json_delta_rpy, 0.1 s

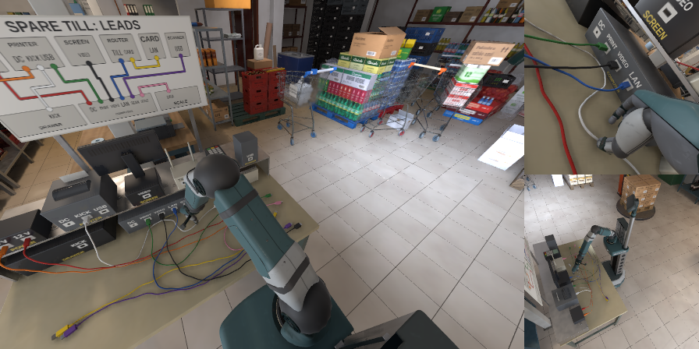R 609 203 15, -1 -10 -99, 89 44 -5, 18, tips 15 25 124, 15 71 124, 6 44 74. Base. Head -28 42. Camera 14 134 766, 66 -35 -67, -47 -88 0

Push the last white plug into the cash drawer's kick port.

{"arm": {"position": {"x": 0.7, "y": 0.0, "z": 2.8}, "grip": 0.21}}
